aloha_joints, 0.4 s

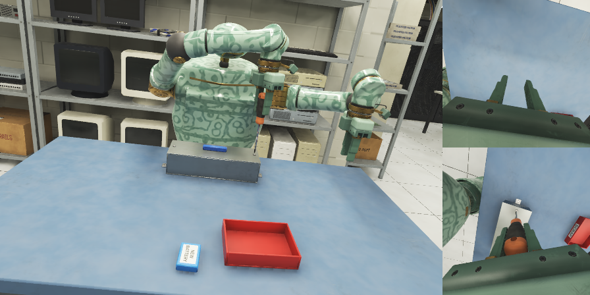R joints 138 -12 -87 67 -100 121 -81, 424 131 233, 0 0 -100, 85 52 0, 31. L joints 116 64 -81 92 151 -141 -6, 519 397 149, 0 0 -100, 100 -1 0, 36. Torso joints 205. Base. Camera 1380 -23 463, -93 4 -36, 0 99 12
[2.030, 1.111, -1.413, 1.611, 2.634, -2.456, -0.104, 0.33, 2.405, -0.215, -1.526, 1.163, -1.741, 2.114, -1.415, 0.29, 0.205, 0.000, 0.000, 0.000]

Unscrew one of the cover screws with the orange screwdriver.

[2.032, 1.110, -1.414, 1.610, 2.635, -2.457, -0.103, 0.33, 2.373, -0.211, -1.481, 1.171, -1.806, 2.148, -0.523, 0.00, 0.204, 0.000, 0.000, 0.000]
